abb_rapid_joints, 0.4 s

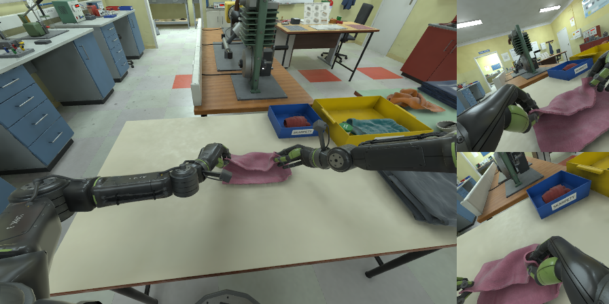R joints 109 31 -144 92 123 2 71, 575 -82 58, -2 83 -56, 92 -20 -33, 0, tips 16 45 122, 21 59 125, 4 57 124, -12 53 122, -28 56 109. L joints 55 47 -78 119 -4 -58 98, 534 96 61, 48 -33 -81, -87 -7 -48, 0, tips 16 -44 122, 22 -59 126, 4 -56 125, -12 -52 122, -28 -54 109. Torso joints 336. Base. Head 10 44. Camera 104 14 528, 71 12 -70, 17 -98 0
T_ROB_R: MoveAbsJ [108.7,31.2,-144.0,92.4,123.1,2.5,71.0], vmax, fine, tool0;
T_ROB_R: g_MoveTo 0.0;
T_ROB_R: Set_thumb [15.6,44.7,122.0];
T_ROB_R: Set_index [20.6,58.7,125.2];
T_ROB_R: Set_middle [3.8,57.4,123.7];
T_ROB_R: Set_ring [-12.4,53.3,121.7];
T_ROB_R: Set_little [-27.9,55.7,109.2];
T_ROB_L: MoveAbsJ [54.6,46.7,-78.3,118.5,-3.9,-57.6,98.2], vmax, fine, tool0;
T_ROB_L: g_MoveTo 0.0;
T_ROB_L: Set_thumb [16.4,-44.4,122.5];
T_ROB_L: Set_index [22.0,-58.6,125.7];
T_ROB_L: Set_middle [4.2,-55.8,124.8];
T_ROB_L: Set_ring [-12.4,-51.8,121.6];
T_ROB_L: Set_little [-27.7,-53.9,109.1];
Set_torso [335.8];
Set_base [0.0,0.0,0.0];
Set_head [9.9,44.0];

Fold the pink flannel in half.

T_ROB_R: MoveAbsJ [109.1,29.9,-146.1,93.8,132.6,5.2,63.1], vmax, fine, tool0;
T_ROB_R: Set_thumb [16.8,55.1,117.3];
T_ROB_R: Set_index [20.4,48.8,121.7];
T_ROB_R: Set_middle [4.1,55.7,123.5];
T_ROB_R: Set_little [-27.8,56.3,109.2];
T_ROB_L: MoveAbsJ [52.8,46.6,-78.5,119.2,-7.5,-58.3,99.4], vmax, fine, tool0;
T_ROB_L: Set_thumb [17.3,-57.8,116.8];
T_ROB_L: Set_index [20.7,-47.4,121.6];
T_ROB_L: Set_middle [4.5,-53.0,123.5];
T_ROB_L: Set_ring [-12.4,-51.7,121.6];
Set_base [0.0,-0.2,0.0];
Set_head [10.1,44.0];
